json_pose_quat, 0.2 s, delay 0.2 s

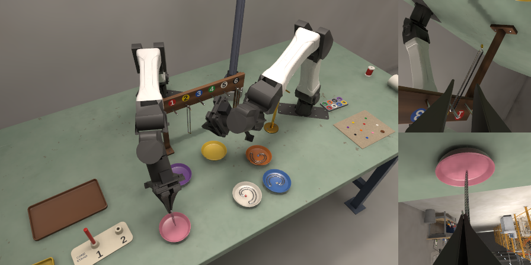R 630 -106 91, 60 41 -69, -62 78 -7, 1. L 344 -50 144, -32 -89 -33, 94 -24 -26, 28. Camera 989 42 789, -68 -12 -73, -18 98 0
{"right": {"position": [0.630, -0.106, 0.091], "rotation": [0.383, -0.313, 0.864, 0.098], "gripper": 0.001}, "left": {"position": [0.344, -0.050, 0.144], "rotation": [0.262, 0.595, 0.560, -0.514], "gripper": 0.028}}

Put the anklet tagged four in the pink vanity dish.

{"right": {"position": [0.627, -0.106, 0.052], "rotation": [0.354, -0.317, 0.874, 0.100], "gripper": 0.000}}
